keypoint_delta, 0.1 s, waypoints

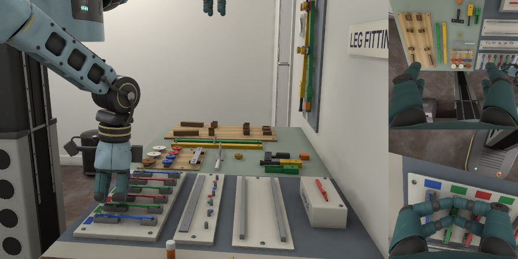R -162 305 668, -8 100 -1, -9 0 100, 0, tips 19 -7 109, 19 7 109, -19 8 109, -19 -8 109. L 59 -93 1083, 0 100 0, -13 0 -99, 112, tips 19 66 131, 19 -66 131, -19 -66 131, -19 66 131. Base. Camera 316, 0 23 97, 100 1 0

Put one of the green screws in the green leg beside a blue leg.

R502500507490500524522500512t500500499i500498499m500497498r500503498 L500500500501499499501499499 B500500500
